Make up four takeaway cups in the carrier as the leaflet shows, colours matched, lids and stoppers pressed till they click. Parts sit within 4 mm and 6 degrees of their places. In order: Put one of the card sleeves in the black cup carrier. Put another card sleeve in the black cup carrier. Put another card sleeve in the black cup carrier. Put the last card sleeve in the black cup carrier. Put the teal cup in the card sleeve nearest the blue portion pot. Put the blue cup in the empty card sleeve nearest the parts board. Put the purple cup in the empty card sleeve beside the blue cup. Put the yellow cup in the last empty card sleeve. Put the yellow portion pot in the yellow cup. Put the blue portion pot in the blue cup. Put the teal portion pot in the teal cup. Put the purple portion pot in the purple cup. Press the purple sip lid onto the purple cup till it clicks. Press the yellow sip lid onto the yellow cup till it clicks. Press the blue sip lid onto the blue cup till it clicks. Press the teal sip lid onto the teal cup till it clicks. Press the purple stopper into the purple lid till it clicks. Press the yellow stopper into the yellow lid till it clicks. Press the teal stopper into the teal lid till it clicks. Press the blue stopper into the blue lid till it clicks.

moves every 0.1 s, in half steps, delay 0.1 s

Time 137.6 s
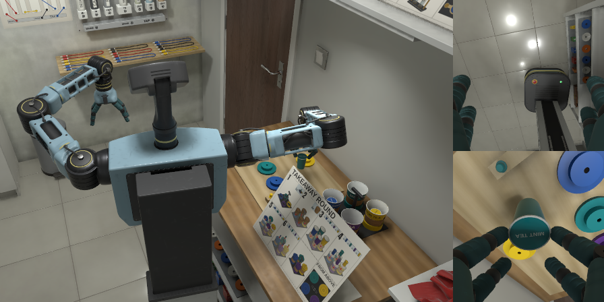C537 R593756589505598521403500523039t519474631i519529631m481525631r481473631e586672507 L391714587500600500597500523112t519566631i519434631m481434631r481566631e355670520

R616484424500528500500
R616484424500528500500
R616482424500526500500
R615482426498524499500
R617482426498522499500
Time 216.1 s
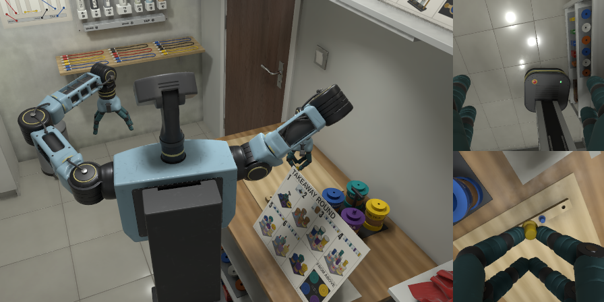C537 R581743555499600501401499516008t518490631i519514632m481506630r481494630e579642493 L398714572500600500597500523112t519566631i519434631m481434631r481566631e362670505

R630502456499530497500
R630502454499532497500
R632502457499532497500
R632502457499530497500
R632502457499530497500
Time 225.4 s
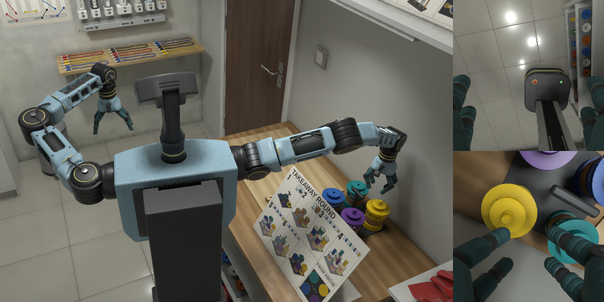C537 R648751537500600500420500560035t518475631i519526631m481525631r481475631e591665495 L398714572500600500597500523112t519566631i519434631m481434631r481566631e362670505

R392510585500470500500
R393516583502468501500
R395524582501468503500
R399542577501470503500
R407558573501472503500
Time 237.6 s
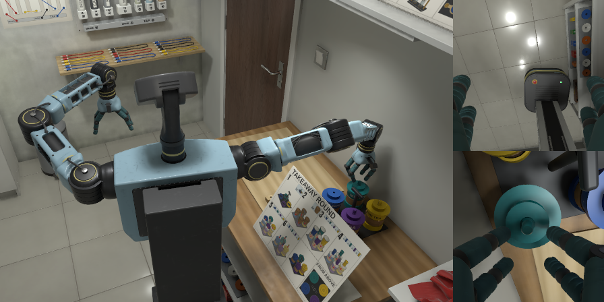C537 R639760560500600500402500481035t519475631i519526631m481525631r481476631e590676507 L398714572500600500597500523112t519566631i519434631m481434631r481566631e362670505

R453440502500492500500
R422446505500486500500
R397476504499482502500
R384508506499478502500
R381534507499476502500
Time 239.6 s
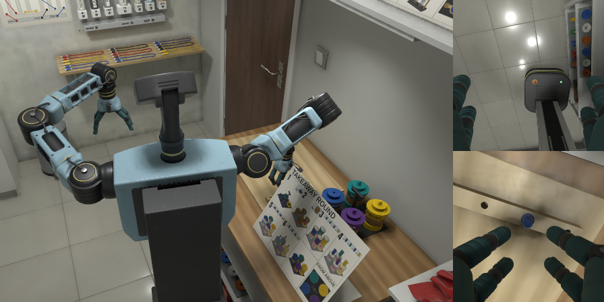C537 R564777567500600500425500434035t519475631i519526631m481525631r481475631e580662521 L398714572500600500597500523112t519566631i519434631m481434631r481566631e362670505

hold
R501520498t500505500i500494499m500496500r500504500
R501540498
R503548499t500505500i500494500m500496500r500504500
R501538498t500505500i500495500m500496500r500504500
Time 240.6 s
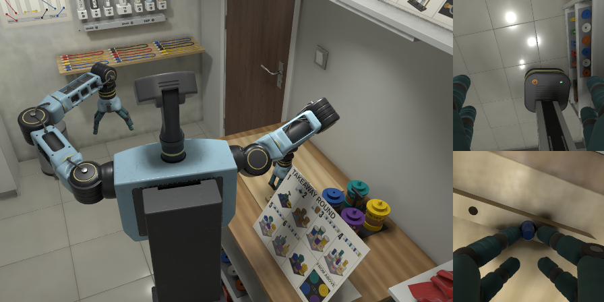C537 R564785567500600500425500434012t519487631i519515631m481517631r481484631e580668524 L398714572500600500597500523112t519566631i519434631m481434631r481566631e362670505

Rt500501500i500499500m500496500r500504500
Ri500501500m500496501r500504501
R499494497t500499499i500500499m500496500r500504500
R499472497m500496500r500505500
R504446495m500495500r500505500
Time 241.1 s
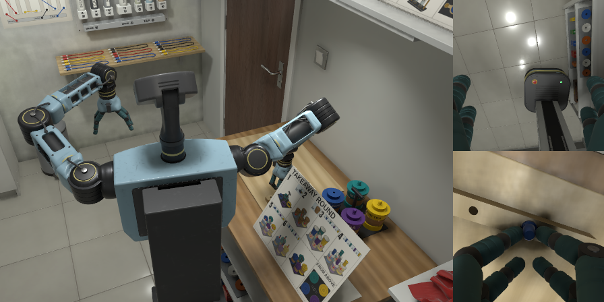C537 R564785567500600500425500434011t519487631i519515631m481512631r481489631e580668524 L398714572500600500597500523112t519566631i519434631m481434631r481566631e362670505

R522418486m500495500r500505500
R547402476501502498500i500501500m500495500r500504500
R568398464t500502499i500497499m500497498r500503498
R585402458498504499500t500506498i500491497m500493496r500508496
R595414453498506499500t500507498i500489496m500491495r500510495
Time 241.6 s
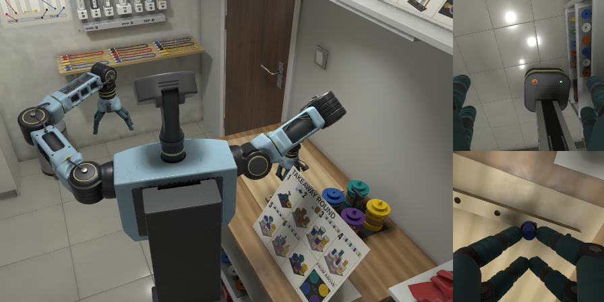C537 R572767564500600501425501434011t519487630i519514631m481507631r481494631e581653511 L398714572500600500597500523112t519566631i519434631m481434631r481566631e362670505

R604424450498506499500i500491497
R610430447498508499500
R612436446
R610462445498506499500t500505498
R605494448498506499500
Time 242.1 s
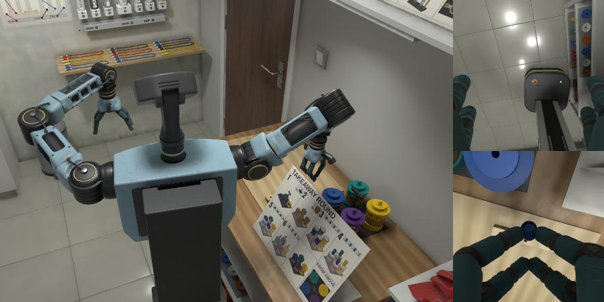C537 R593753554500600501422500438008t519489630i519513630m481506630r481495631e581646498 L398714572500600500597500523112t519566631i519434631m481434631r481566631e362670505

R582522459
R557536471
R529530485
hold
R502502494
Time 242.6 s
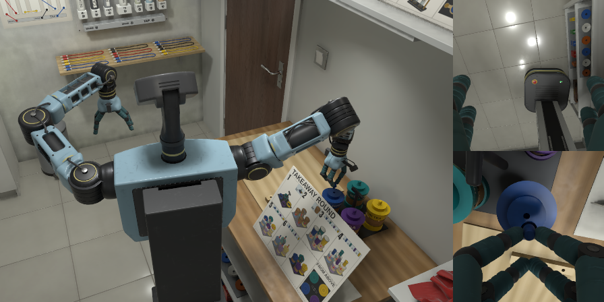C537 R609756547499600500420499440008t519489630i519513630m481506630r481495631e585651494 L398714572500600500597500523112t519566631i519434631m481434631r481566631e362670505

hold
hold
R501512498
R501526498
R501534498
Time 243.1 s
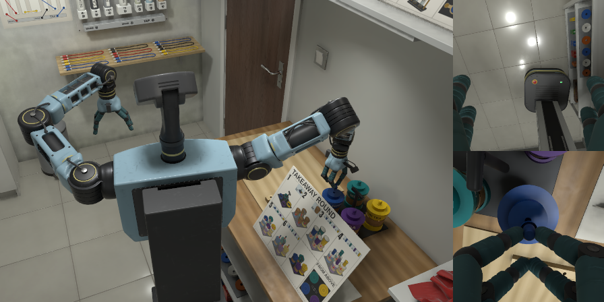C537 R610757546500600500420500440008t519489630i519513630m481506630r481495631e585652495 L398714572500600500597500523112t519566631i519434631m481434631r481566631e362670505

R499532497
R499520497
hold
hold
hold
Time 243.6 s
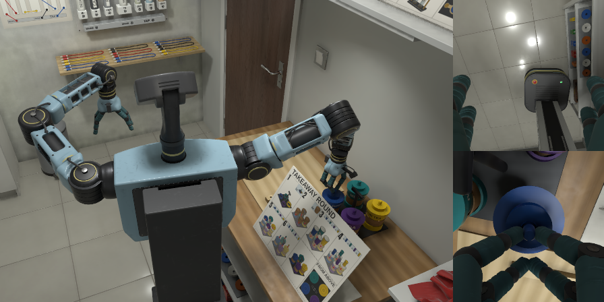C537 R610763546500600500420500440008t519489630i519513630m481506630r481495631e586654497 L398714572500600500597500523112t519566631i519434631m481434631r481566631e362670505

Rt500507497i500488495m500488494r500512494
Rt500515493i500477488m500478487r500522486
R499500497t500522488i500466479m500468477r500532476
R499502497t500522488i500466479m500468477r500532476
R499506497
R499508497
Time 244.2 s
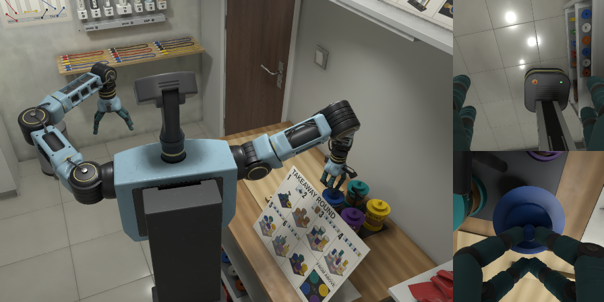C537 R610763546500600500420500440006t519490630i519512630m481505630r481496630e586654497 L398714572500600500597500523112t519566631i519434631m481434631r481566631e362670505

R499512497
R499516497
R499520497
hold
R501510498
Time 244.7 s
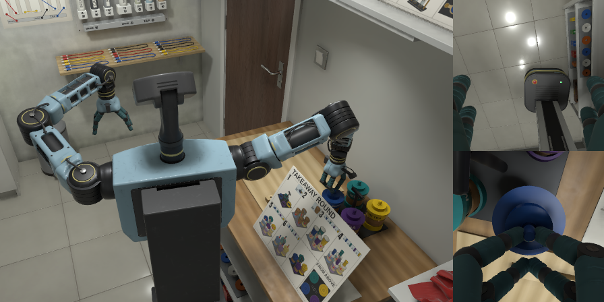C537 R610764546501600500420500440006t519490629i519512630m481505630r481496630e587655497 L397714572500600500597500523112t519566631i519434631m481434631r481566631e362670505

R501502498
R501502498
hold
R499502497
hold
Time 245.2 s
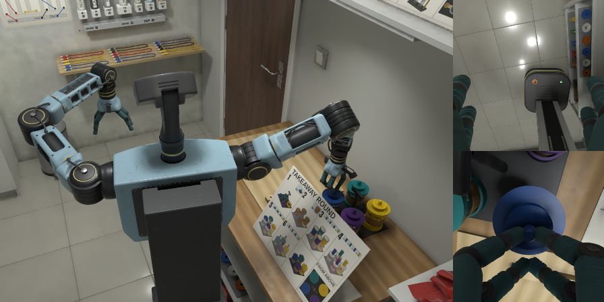C537 R610763546500600500420500440006t519490630i519512630m481505630r481496630e586655497 L398714572500600500597500523112t519566631i519434631m481434631r481566631e362670505

hold
Rt500519490i500470482m500471480r500529480
R499498497t500514493i500477487m500478486r500523486
R499494497t500511495i500481491m500482490r500518490
R499492497t500509497i500485494m500486493r500515493
R501492498t500507497i500488495m500488494r500512494
Rt500506498i500490496m500490495r500510495
Rt500505498i500491497m500492496r500509496
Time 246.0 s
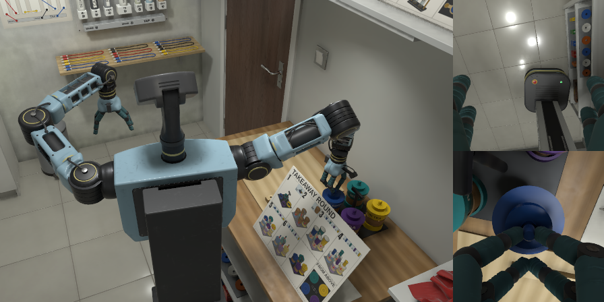C537 R610763546500600500420500440008t519489630i519512630m481506630r481495630e586654497 L398714572500600500597500523112t519566631i519434631m481434631r481566631e362670505

Ri500492497r500508496
Rt500504498i500493497m500493497
R496498499m500494497r500507497
Rt500504499i500494498
R494498498r500506497
R494500498t500504499m500494498
R496502499
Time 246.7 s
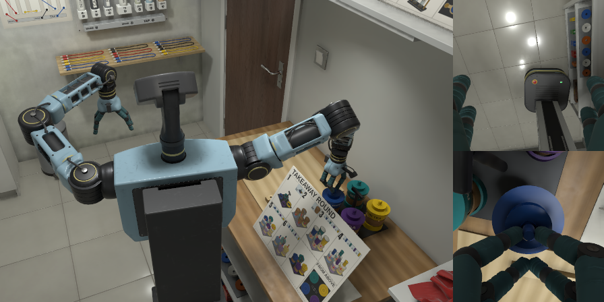C537 R609762547500600500420500440009t519488631i519513631m481507630r481495630e586654497 L398714572500600500597500523112t519566631i519434631m481434631r481566631e362670505

Ri500494498
hold
R499500497
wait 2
Rt500502499i500497499m500497499r500503499
Rt500499500i500501500m500501500r500501500
Rt500498500i500502500m500502500r500498500
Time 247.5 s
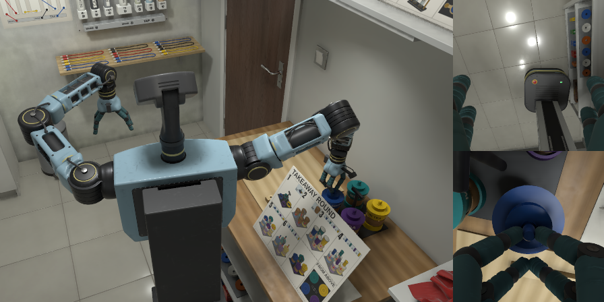C537 R609763547500600500420500440011t519487631i519514631m481508631r481494631e586654497 L398714572500600500597500523112t519566631i519434631m481434631r481566631e362670505

Rt500496500i500504500m500504500r500496500
Rt500489500i500511500m500513500r500485500
Rt500478500i500522500m500525500r500474500
Rt500474500i500527500m500531500r500468500
Ri500519500
Rt500491500
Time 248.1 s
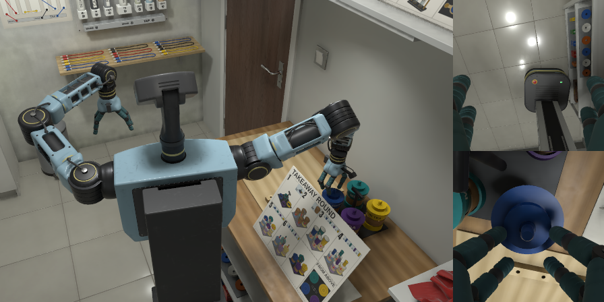C537 R609763547500600500420500440058t519462631i519537631m481534632r481467632e586654497 L398714572500600500597500523112t519566631i519434631m481434631r481566631e362670505

hold
hold
hold
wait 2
R496486501
R490468505
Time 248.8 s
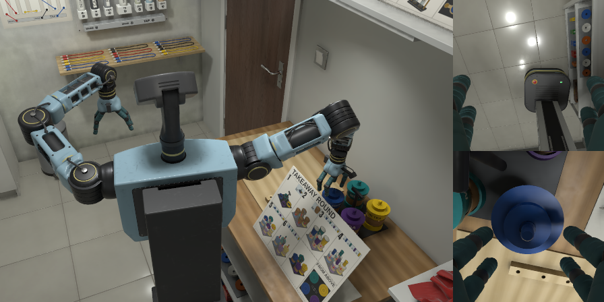C537 R609763547500600500420500440069t519457631i519543631m481543631r481458631e586654497 L398714572500600500597500523112t519566631i519434631m481434631r481566631e362670505

R476448519
R458434534
R445426549
R438424557
R435426558
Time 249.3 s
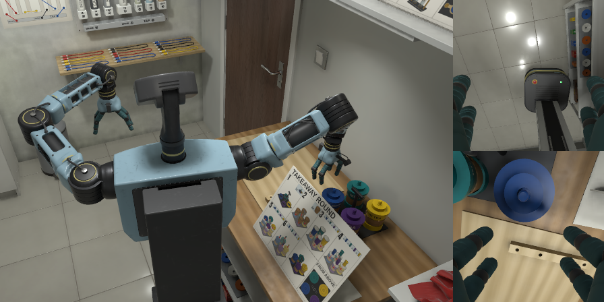C537 R602751553500600500420500440069t519457631i519543631m481543631r481457631e583648496 L398714572500600500597500523112t519566631i519434631m481434631r481566631e362670505

R438428557
R445436549
R455448537
R469466523
R483482511
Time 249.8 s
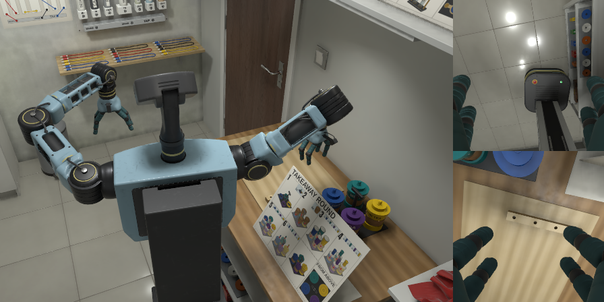C537 R590737565500600500420500440069t519457631i519543631m481543631r481457631e579643499 L398714572500600500597500523112t519566631i519434631m481434631r481566631e362670505

hold
hold
R499498497
hold
hold
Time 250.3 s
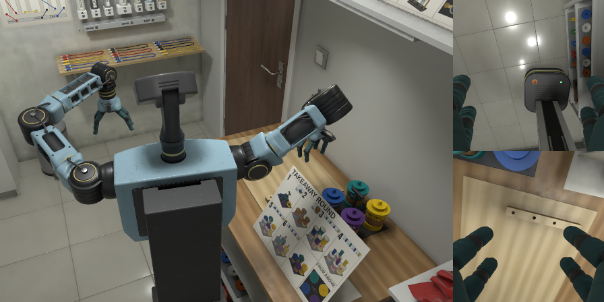C537 R589736566500600500420500440069t519457631i519543631m481543631r481457631e579643500 L398714572500600500597500523112t519566631i519434631m481434631r481566631e362670505

hold
hold
hold
hold
hold
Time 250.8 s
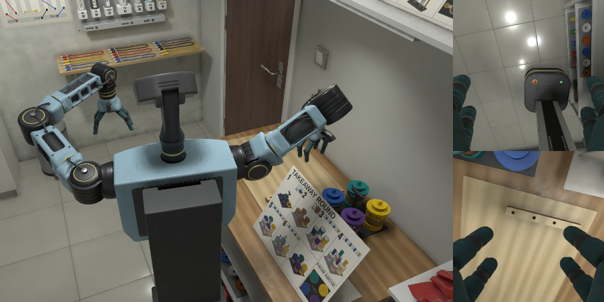C537 R589736566500600500420500440069t519457631i519543631m481543631r481457631e579643499 L398714572500600500597500523112t519566631i519434631m481434631r481566631e362670505

done
